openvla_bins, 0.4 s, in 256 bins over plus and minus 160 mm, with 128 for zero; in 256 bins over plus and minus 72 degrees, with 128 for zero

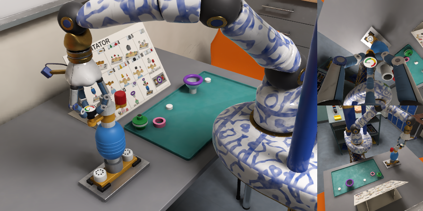R -185 10 992, 3 84 55, 49 -49 72, 29, tips 0 -21 146, 18 11 146, -21 12 146. Base. Camera 833, -3 -83 -55

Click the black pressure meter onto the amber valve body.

128 134 131 128 128 128 25 128 128 129 128 129 128 128 128 128 128 128 128
